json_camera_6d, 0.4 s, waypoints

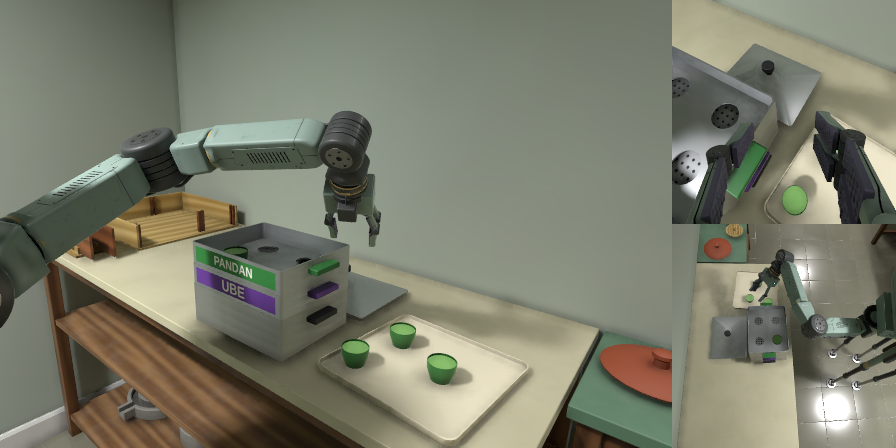R 33 15 875, 8 56 82, 99 7 -14, 64. Base. Camera 485, 2 -96 -27
{"arm": {"position": [0.033, 0.015, 0.875], "rotation": [0.139, -0.825, 0.548, 0.987, 0.072, -0.143], "gripper": 0.064}, "base": [0.000, 0.000, 0.000]}

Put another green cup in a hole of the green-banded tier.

{"arm": {"position": [0.117, 0.052, 0.862], "rotation": [0.019, -0.847, 0.531, 1.000, 0.027, 0.007], "gripper": 0.064}, "base": [0.000, 0.000, 0.000]}
